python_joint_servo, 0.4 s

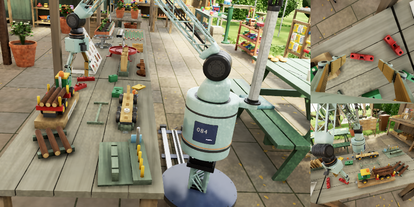R joints 89 42 94 0 44 14, 50 -823 82, 0 1 -100, -98 22 0, 132. Torso joints 34. Base. Camera 1509 122 667, -88 -26 -40, -32 95 7
arm.servo_j([1.547, 0.740, 1.644, 0.003, 0.768, 0.240])
arm.gripper.move(0.132)
torso.move(0.034)
base.move(0.000, 0.000, 0.000)

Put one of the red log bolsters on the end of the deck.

arm.servo_j([1.547, 0.753, 1.661, 0.000, 0.731, 0.243])
